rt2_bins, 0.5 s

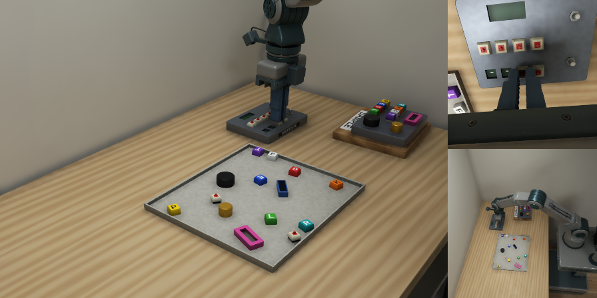R 638 -130 862, 0 1 -100, -3 -100 -1, 8. Base. Camera 81 780 1318, 54 -71 -45, -79 -62 2

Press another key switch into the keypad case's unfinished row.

0 123 152 142 128 128 116 234 128 128 128
